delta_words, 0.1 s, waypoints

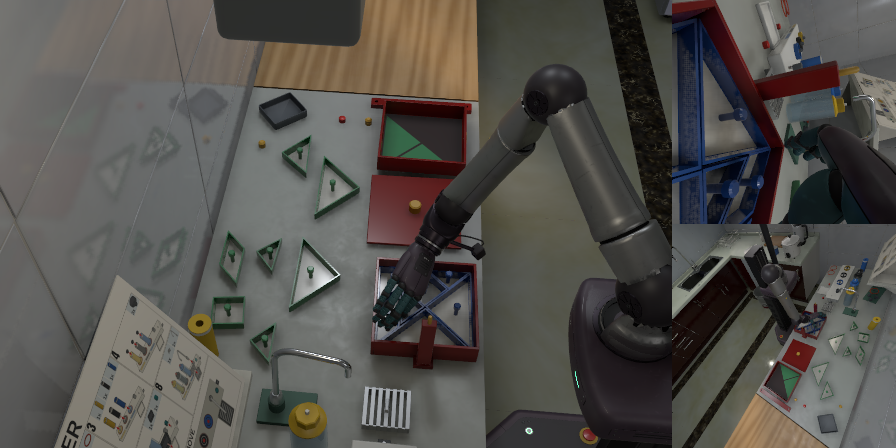R 104 1294 886, -60 80 -4, -13 -15 -98, 96, tips 15 -12 123, 21 106 124, 4 106 125, -12 107 122, -28 104 102. Base. Camera 1363, 0 76 65, 100 0 0

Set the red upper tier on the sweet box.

R left 1 down 1 tipnear 1t500500500i500500500m500500500r499500499l500500500 B500500500
